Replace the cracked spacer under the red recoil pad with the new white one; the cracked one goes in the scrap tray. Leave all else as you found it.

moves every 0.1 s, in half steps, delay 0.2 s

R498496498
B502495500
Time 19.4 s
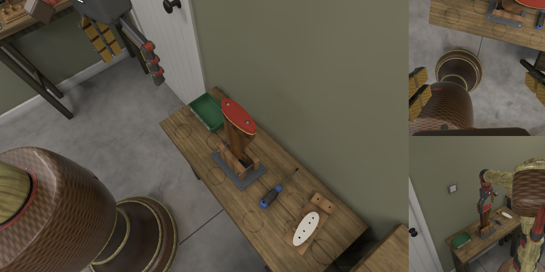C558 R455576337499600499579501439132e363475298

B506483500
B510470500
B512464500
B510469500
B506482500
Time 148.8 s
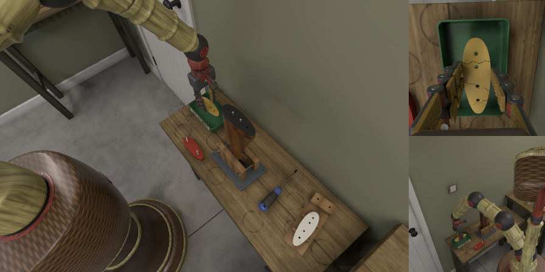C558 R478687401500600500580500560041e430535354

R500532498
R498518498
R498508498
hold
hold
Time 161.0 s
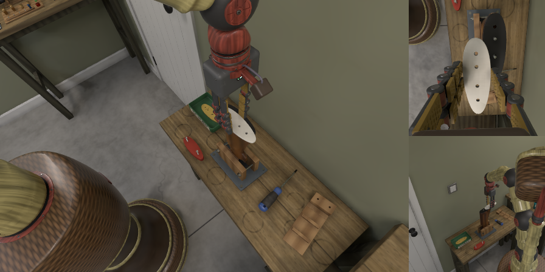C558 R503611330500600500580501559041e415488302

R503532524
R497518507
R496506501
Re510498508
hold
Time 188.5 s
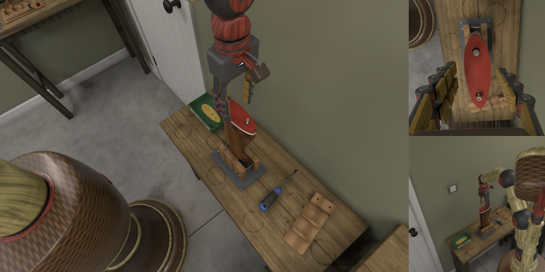C558 R504610338501600499583500555060e415489305

R509498413500540500500
R519528412500542500500
R528550419500542500500
R535568432498542500500
R539576443498542500500
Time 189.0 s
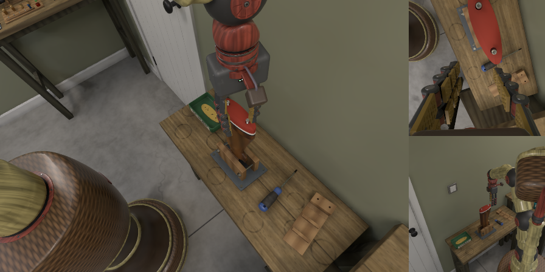C558 R506607320501600500596499527050e415488298

R540584455500542500500
R540590463500542498500
R539592472500542498500
R536594478500544498500
R534598485500544498500
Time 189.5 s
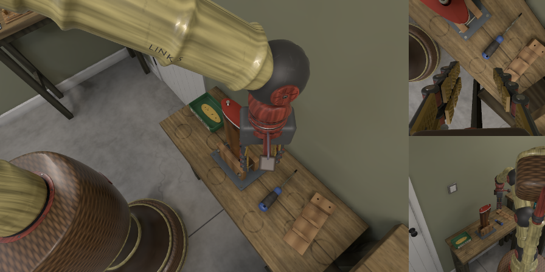C558 R518631304499600499599501485050e434502294

R531600490500542498500
R525602493500542498500
R520602496500542498500
R514598499499540496500
R508588500499534496500
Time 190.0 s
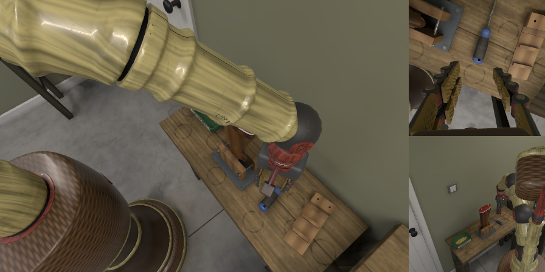C558 R527659301498600499585501447050e450521294

R504564501500526498500
R502538502500516498500
R498516500500508498500
hold
hold
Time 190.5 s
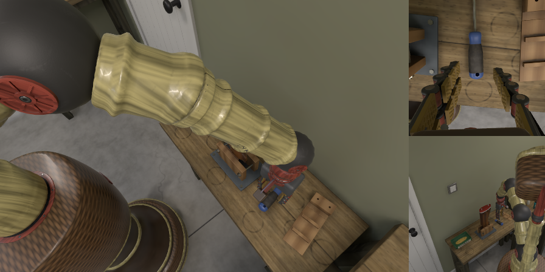C558 R529677300499600499570500428050e456531295

hold
R498508500
R498524500502500500500
R498544500
R500556500
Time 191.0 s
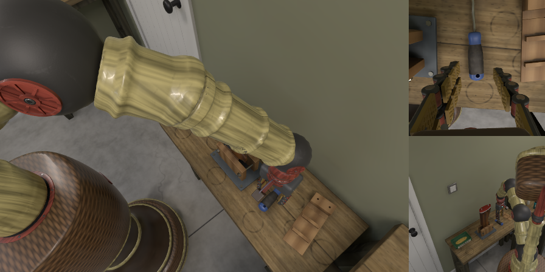C558 R529678300499600499569500428050e456532295

R496562501
R498556500
R498546500
R498536500
R498522500
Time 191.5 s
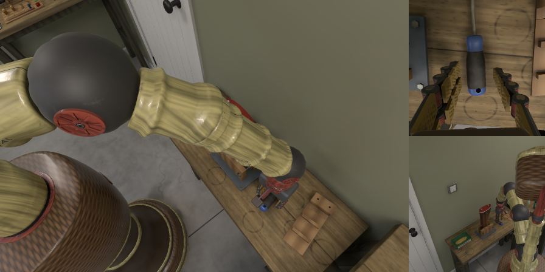C558 R529693301499600500569501428050e461543295

R496510499
R498500498
hold
R498496500500500498460
R498496500500500498460
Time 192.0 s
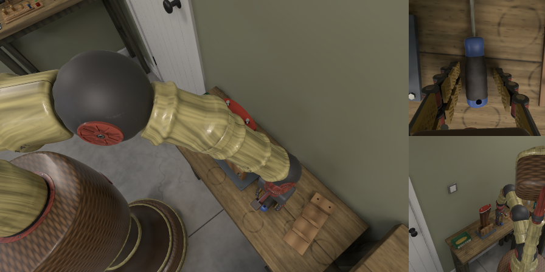C558 R529699301499600500569500428050e463548295

R498496500500500500460
hold
hold
R498496498500500500460
R498496500500500500460
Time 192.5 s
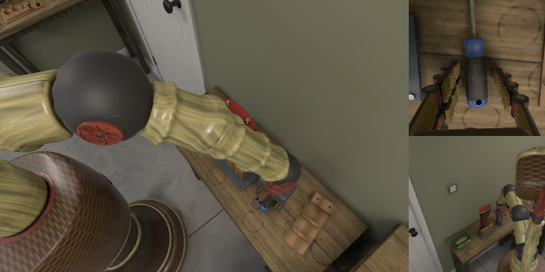C558 R529699301499600499569500428048e463548295

R498496500500500500466
hold
hold
hold
hold
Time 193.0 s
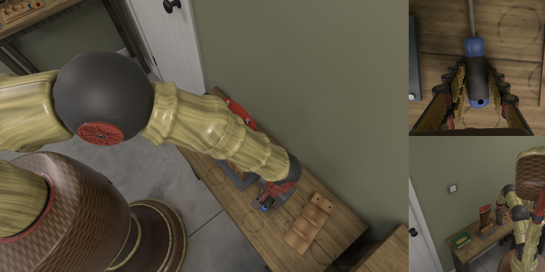C558 R529699301499600499569500428032e463548295

hold
hold
R498486498
R498472498
R498444500
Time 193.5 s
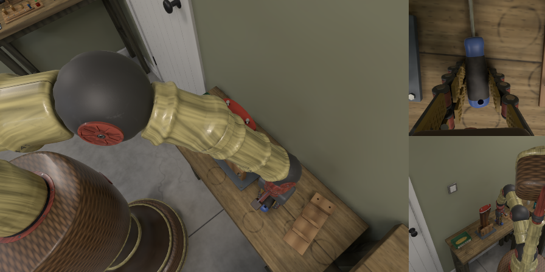C558 R529699301499600499569500428032e463547295

R496420501
R496398503502498500500
R495388503
R495380503500494500500
R493378506498490500500
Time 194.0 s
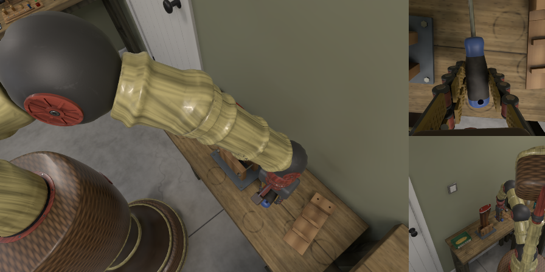C558 R529678301500600500570500428032e456532295

R491380506498484502500
R491380508498480502500
R490380510497474505500
R488378511491470506500
R484380513484470509500
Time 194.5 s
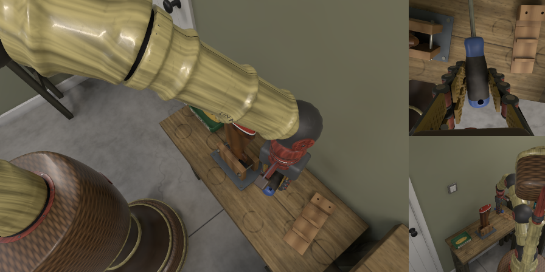C558 R527647303499600499580500440032e444513295

R483380516478470513500
R481382518471470516500
R480382520464470515500
R478382523460470514500
R477382525460470512500
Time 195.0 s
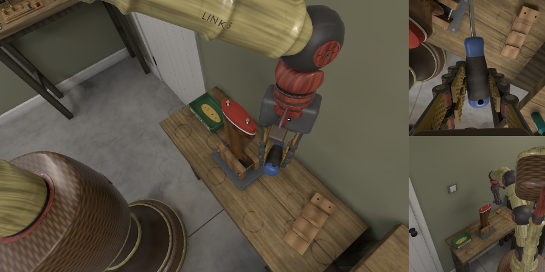C558 R524620307492598479593500462032e437504300

R473384528459470510500
R470386533461470508500
R467390537458470506500
R464392542458470502500
R460396547459470500500
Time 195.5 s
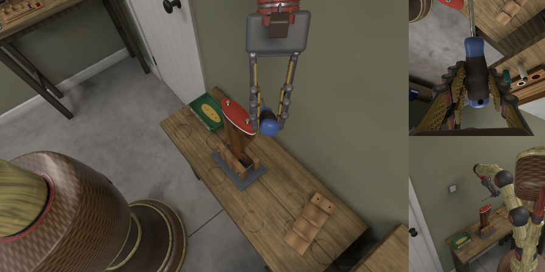C558 R518590314495583445599500490032e429499313

R455400552459470498500
R451408559458470496500
R446420566460470494500
R442438575460470492500
R439460580461470489500
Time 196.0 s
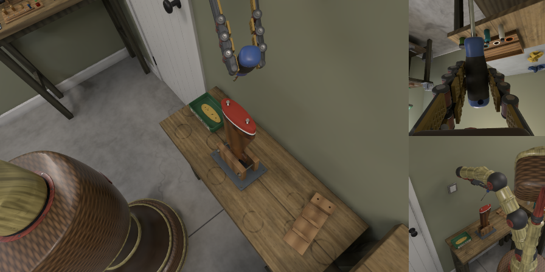C558 R506563330518554418598500521032e413493325

R439494582460470486500
R444524575462472485500
R457556558466472484500
R471572539470474484500
R484564520477480486500
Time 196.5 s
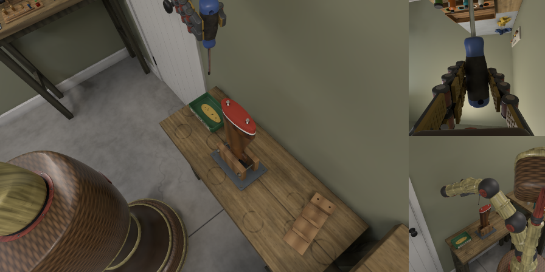C558 R491564350546521414588500547032e403496338

R493544506486488493500
R500518498495494497500
hold
R499496496
hold
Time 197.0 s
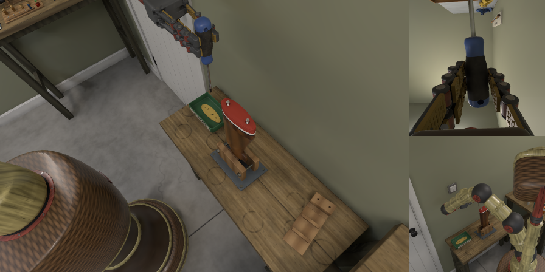C558 R489574353556506418582500557032e403501344

hold
hold
R501498496
R503498493
R503498493
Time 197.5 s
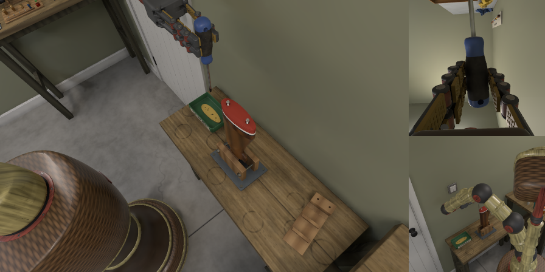C558 R489574353556507418583500556032e403501344

hold
hold
R509498492
R519500484
R533502473
R544504467
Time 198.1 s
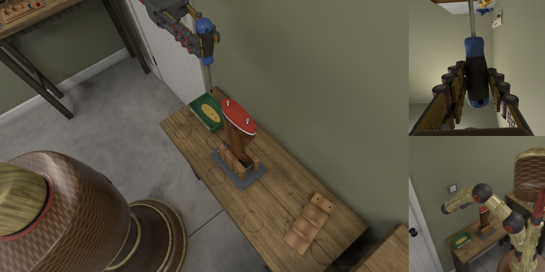C558 R490575352556507418583500556032e404501344

R548506464
R542508467
R528516476
R514522487
R505520495
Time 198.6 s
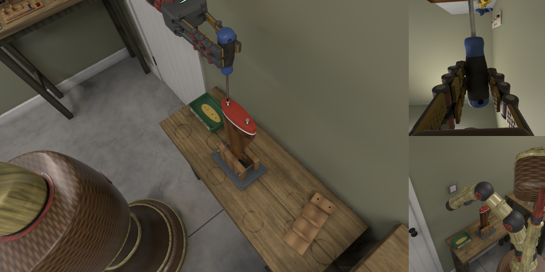C558 R502577344556507417583500556032e410503341

R500514498
R498506498
hold
hold
R500500498
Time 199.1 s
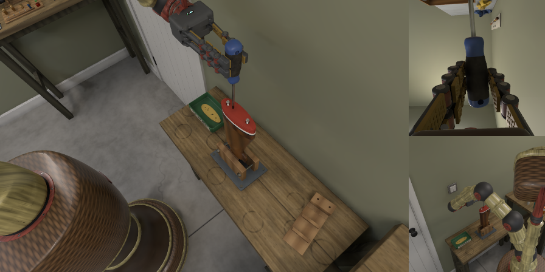C558 R503582343556507418583500556032e412505342

R500504498
R500508498
R500498498
hold
hold
hold
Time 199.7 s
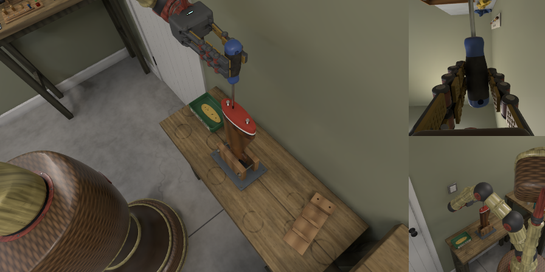C558 R503582344556506418583500556032e412506343

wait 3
R497500496502500500500
R497502496504500501500
R498502498514500509500
R498502498526500517500
R498502500533500522500
